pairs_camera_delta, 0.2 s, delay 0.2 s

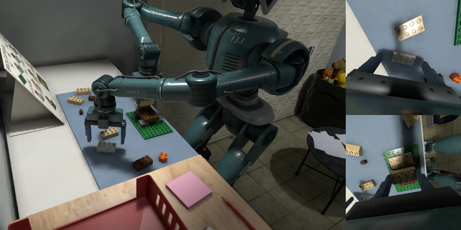R -111 -63 1078, -11 82 56, 86 -21 47, 62. L -235 85 926, -12 83 55, 99 8 8, 104. Base. Camera 659, 11 -83 -55

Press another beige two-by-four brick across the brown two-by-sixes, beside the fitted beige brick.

R: position x=+1 y=+8 z=+3 rotation rx=-0.1 ry=-0.1 rz=-0.4 grip=-10 | L: position x=+0 y=+0 z=+0
